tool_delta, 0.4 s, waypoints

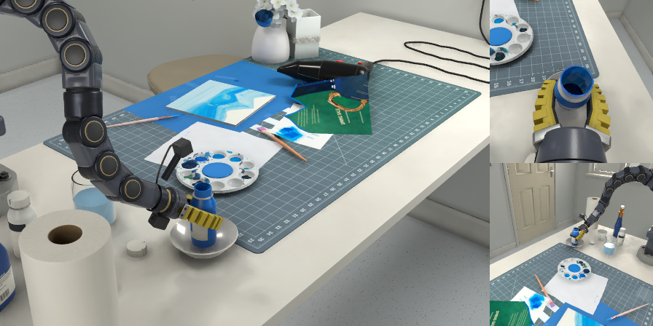R -63 650 978, 69 56 46, 56 -1 -83, 42. Camera 715, 1 49 87, 100 -1 0

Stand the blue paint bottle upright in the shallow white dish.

R498500502500500500489
